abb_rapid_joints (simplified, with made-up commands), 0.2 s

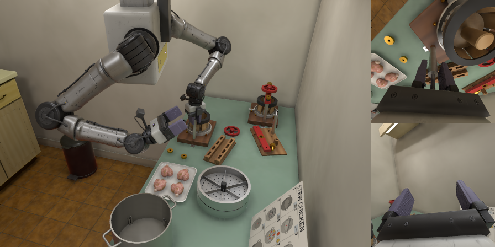R joints -59 10 25 139 -8 44 35, 199 -324 1256, 82 28 49, 28 -96 9, 94. L joints 63 30 -127 127 38 -70 -120, 223 123 969, 0 0 -100, 82 58 0, 27. Torso joints 667. Base. Camera 308 -1129 1757, -9 84 -54, 99 11 0
T_ROB_R: MoveAbsJ [-58.9,10.0,25.1,139.0,-8.4,43.9,35.2], v10, fine, tool0;
T_ROB_R: g_MoveTo 94.0;
T_ROB_L: MoveAbsJ [62.8,30.2,-127.0,127.0,37.5,-70.4,-120.0], v10, fine, tool0;
T_ROB_L: g_MoveTo 27.3;
Set_torso [667.0];
Set_base [0.0,0.0,0.0];

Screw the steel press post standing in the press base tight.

T_ROB_L: MoveAbsJ [57.0,33.6,-120.0,127.1,36.7,-74.4,-101.1], v150, fine, tool0;
